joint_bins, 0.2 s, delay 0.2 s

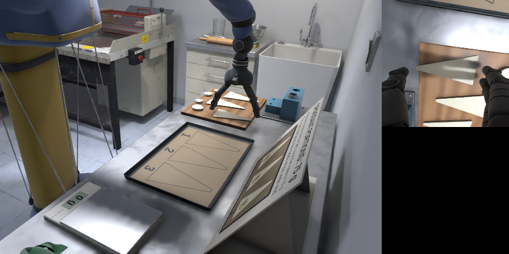R joints 97 17 -126 85 -56 9 -8, 829 -69 56, 0 0 -100, -98 21 0, 152, tips 0 -94 176, 15 92 178, -15 92 178. Torso joints 849. Camera 839 -1181 549, -15 87 -47, 98 19 4

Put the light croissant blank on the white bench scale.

125 127 127 126 129 126 126 255 128 128 128 128 128 128 128 128 128 128
